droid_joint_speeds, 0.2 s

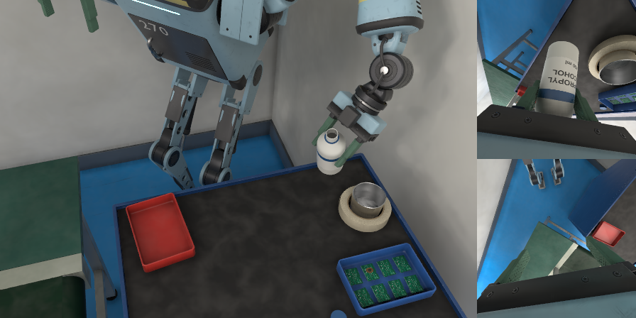R joints 158 6 -91 74 -51 103 -108, 432 14 1227, 0 0 -100, 0 100 0, 110. L joints 38 144 -64 116 11 42 87, 296 552 994, 45 -31 -84, 36 92 -15, 59. Torso joints 398. Camera 979 712 1699, -59 -33 -74, -49 87 0

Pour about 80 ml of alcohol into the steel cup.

[0.00, 0.00, 0.00, -0.01, 0.00, 0.00, -0.01, 0.00, -0.28, 0.08, -0.06, -0.19, 0.01, 0.01, 0.53, 0.58, 0.000]
